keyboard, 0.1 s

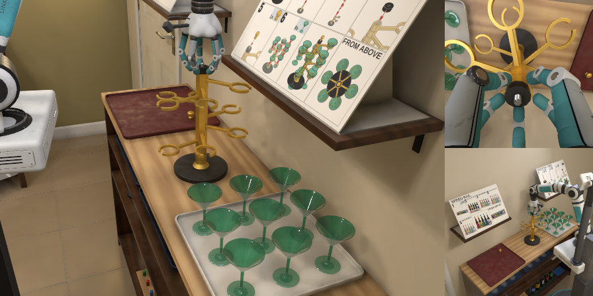R -43 389 1159, 0 100 0, 43 0 90, 43, tips 0 -29 146, 29 -10 147, 17 24 146, -17 24 147, -28 -9 147. Base. Camera 1587, 2 49 87, 100 -4 0

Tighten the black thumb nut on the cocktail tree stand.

> q11 x1
